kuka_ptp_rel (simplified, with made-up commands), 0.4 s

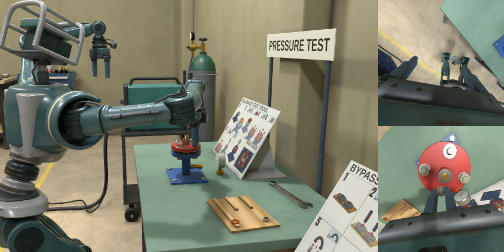R joints 101 49 -92 93 -83 96 95, 494 -256 149, 1 0 -100, 77 64 1, 18. L joints -16 140 41 90 138 -102 30, 391 284 378, 0 0 -100, 0 -100 0, 110. Torso joints 305. Base. Camera -413 -1280 499, 64 74 -21, 76 -65 0

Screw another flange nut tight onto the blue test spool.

R: PTP_REL {A1 0.50, A2 -0.25, A3 -0.68, A4 -0.24, A5 0.35, A6 -0.20, A7 46.33}
R: GRIP(10.0)
L: PTP_REL {A1 0.00, A2 0.04, A3 0.02, A4 -0.10, A5 0.03, A6 -0.07, A7 -0.03}
